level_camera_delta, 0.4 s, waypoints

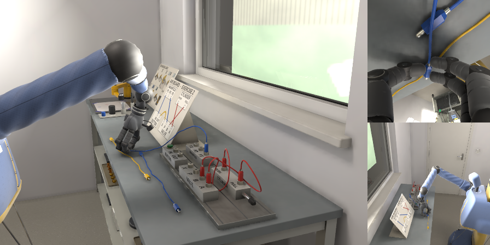R -261 524 1458, -35 94 0, -35 -13 -93, 6, tips 0 -17 159, 15 11 161, -15 13 161. Base. Camera 538, 0 27 96, 100 1 0

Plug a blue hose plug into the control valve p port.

R500474500500500500494t500512493i500491495m500489494 B500500500
